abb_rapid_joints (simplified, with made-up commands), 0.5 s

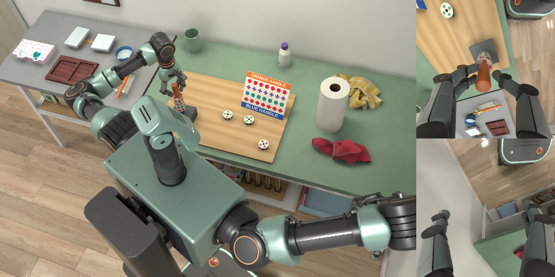R joints -46 136 124 91 -29 -37, 374 -356 154, 0 0 -100, 0 100 0, 126, tips 0 -75 146, 12 74 147, -12 74 147. L joints 2 68 109 69 -99 17, 414 467 211, 0 0 -100, -100 1 0, 23, tips 0 21 145, 12 -20 147, -12 -20 147. Torso joints 720. Base. Camera -185 -492 1516, 33 45 -83, 68 -72 -12
T_ROB_R: MoveAbsJ [-46.3,135.9,123.6,91.5,-28.7,-36.8], v10, fine, tool0;
T_ROB_R: g_MoveTo 126.1;
T_ROB_R: Set_thumb [0.0,-74.9,145.6];
T_ROB_R: Set_index [11.5,73.6,146.7];
T_ROB_R: Set_middle [-11.5,73.6,146.7];
T_ROB_L: MoveAbsJ [2.1,67.7,108.7,69.4,-98.9,16.7], v10, fine, tool0;
T_ROB_L: g_MoveTo 23.1;
T_ROB_L: Set_thumb [0.0,20.5,145.3];
T_ROB_L: Set_index [11.5,-19.5,146.6];
T_ROB_L: Set_middle [-11.5,-19.7,146.8];
Set_torso [719.7];
Set_base [0.0,0.0,0.0];

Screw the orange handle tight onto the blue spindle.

T_ROB_L: MoveAbsJ [3.1,66.3,108.5,68.5,-100.3,82.1], v20, fine, tool0;
T_ROB_L: g_MoveTo 23.2;
T_ROB_L: Set_thumb [0.0,20.3,145.2];
T_ROB_L: Set_index [11.5,-19.6,146.5];
T_ROB_L: Set_middle [-11.5,-19.8,146.7];
Set_base [0.0,-0.1,0.0];
